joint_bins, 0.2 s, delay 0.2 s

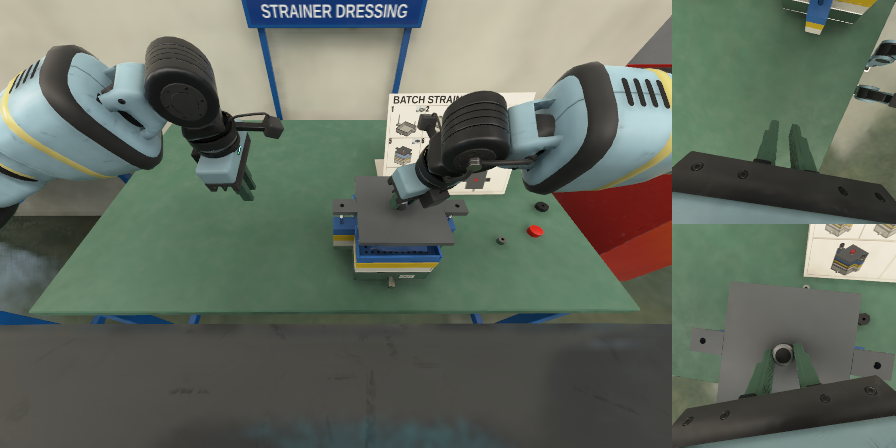R joints 121 43 -101 122 -103 72 63, 464 -140 215, 33 12 -94, 34 -94 -1, 27. L joints 104 42 -74 114 83 -100 -19, 466 174 245, 15 -1 -99, -99 -1 -15, 16. Torso joints 461. Base. Head 0 54. Camera 152 0 568, 58 0 -81, 0 -100 0

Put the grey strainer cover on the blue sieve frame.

127 128 127 128 126 127 128 0 128 128 128 128 128 128 128 37 128 128 128 128 128 128
